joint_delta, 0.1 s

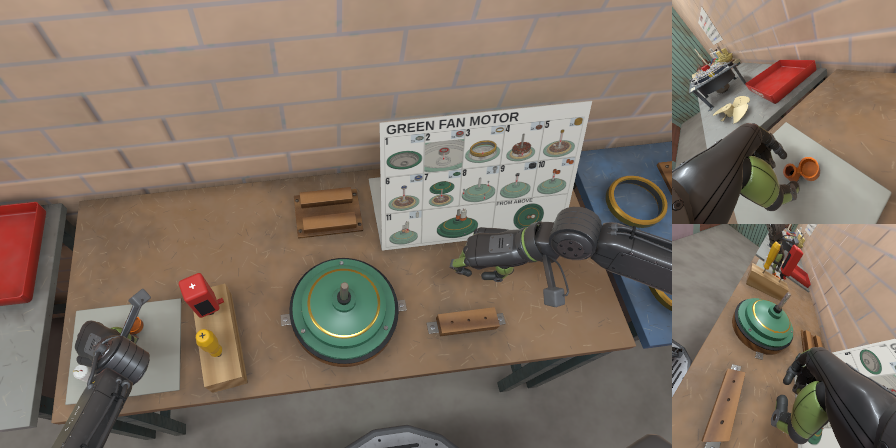R joints 78 54 -88 108 93 -49 -20, 448 -133 915, -1 0 -100, 35 94 -1, 7, tips 18 31 106, 18 63 108, 7 43 74, -9 40 66, -21 39 60. L joints 27 80 -52 95 31 -55 110, 447 565 824, 24 -6 -97, -39 -92 -4, 22, tips 15 -21 124, 15 -72 125, 6 -44 74, -10 -40 66, -22 -39 59. Torso joints 430. Base. Camera 139 171 1799, 45 -6 -89, -13 -99 0

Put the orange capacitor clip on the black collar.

R498500499499499502499501t500500500i500501500m500500500r500500499l499500500 L519493465485489513514501t500500500i500500500m500500500r500500500l501500499 T501 B500500500
